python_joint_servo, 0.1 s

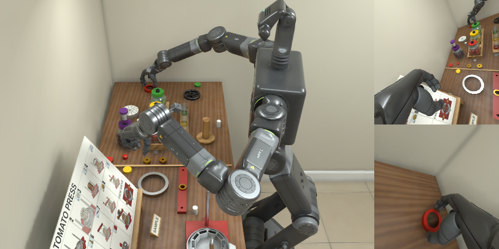R joints 77 47 -108 51 67 -35 55, 613 -491 30, 0 0 -100, 88 -48 0, 62, tips 15 8 124, 24 86 125, 7 85 126, -10 40 66, -21 39 59. L joints 87 79 -66 111 98 -73 -1, 418 330 333, 0 0 -100, -82 57 0, 26, tips 14 -26 124, 24 -67 125, 6 -67 125, -10 -40 66, -22 -39 60. Torso joints 388. Base. Camera 111 1220 1191, 13 -77 -63, -99 -17 0
right.servo_j([1.347, 0.815, -1.893, 0.890, 1.175, -0.611, 0.961])
right.gripper.move(0.062)
right.move_thumb(0.015, 0.008, 0.124)
right.move_index(0.024, 0.086, 0.125)
right.move_middle(0.007, 0.085, 0.126)
right.move_ring(-0.010, 0.040, 0.066)
right.move_little(-0.021, 0.039, 0.059)
left.servo_j([1.524, 1.378, -1.155, 1.938, 1.715, -1.269, -0.021])
left.gripper.move(0.026)
left.move_thumb(0.014, -0.026, 0.124)
left.move_index(0.024, -0.067, 0.125)
left.move_middle(0.006, -0.067, 0.125)
left.move_ring(-0.010, -0.040, 0.066)
left.move_little(-0.022, -0.039, 0.060)
torso.move(0.388)
base.move(0.000, 0.000, 0.000)

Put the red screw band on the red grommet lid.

right.servo_j([1.321, 0.799, -1.889, 0.864, 1.171, -0.592, 0.966])
right.gripper.move(0.054)
right.move_thumb(0.015, 0.013, 0.124)
right.move_index(0.024, 0.081, 0.125)
right.move_middle(0.007, 0.080, 0.126)
left.servo_j([1.524, 1.379, -1.155, 1.939, 1.715, -1.269, -0.021])
left.move_thumb(0.015, -0.026, 0.124)
left.move_little(-0.021, -0.039, 0.060)
